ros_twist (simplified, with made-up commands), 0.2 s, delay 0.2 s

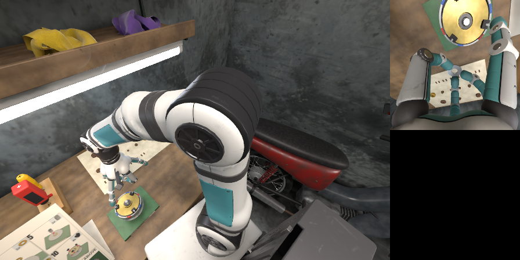R 422 179 135, 1 0 -100, 90 45 1, 24, tips 0 -20 132, 94 -30 143, 11 16 133, -12 17 132, -93 -30 143. Base. Camera 5 138 730, 56 -43 -71, -61 -79 0

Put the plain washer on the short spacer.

twist: {linear: {x: -0.121, y: 0.048, z: -0.057}, angular: {x: 0.02, y: -0.02, z: 0.10}}
gripper: {position: 0.009}
thumb: {thumb_x: 0.000, thumb_y: 0.000, thumb_z: 0.000}
index: {index_x: 0.000, index_y: 0.000, index_z: 0.000}
middle: {middle_x: 0.000, middle_y: 0.000, middle_z: 0.000}
ring: {ring_x: 0.000, ring_y: 0.000, ring_z: 0.000}
little: {little_x: 0.000, little_y: 0.000, little_z: 0.000}
cmd_vel: {linear: {x: 0.000, y: 0.000}, angular: {z: 0.00}}
